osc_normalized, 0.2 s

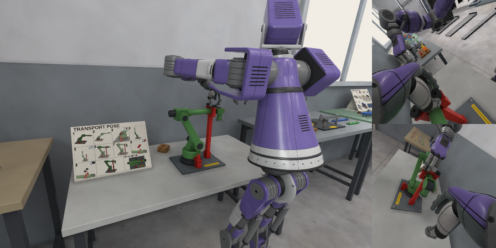R 459 -224 394, -1 -4 -100, 41 91 -4, 41, tips 15 19 124, 24 75 125, 6 75 126, -10 40 66. L 442 5 391, 0 -1 -100, 13 99 -1, 20, tips 15 -29 124, 25 -65 125, 6 -64 125, -11 -43 56. Base. Camera -557 675 614, 86 -41 -29, -42 -91 4

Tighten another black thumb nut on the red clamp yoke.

[0.000, 0.000, 0.000, 0.000, 0.000, 0.000, 0.14, 0.000, 0.000, 0.000, 0.000, 0.000, 0.000, 0.000, 0.000, 0.000, 0.000, 0.000, 0.000, 0.004, 0.001, -0.004, 0.010, 0.001, 0.024, 0.90, -0.003, 0.039, 0.014, 0.001, -0.027, 0.008, 0.000, -0.013, 0.006, 0.000, 0.000, 0.000, 0.000, 0.000, 0.000]
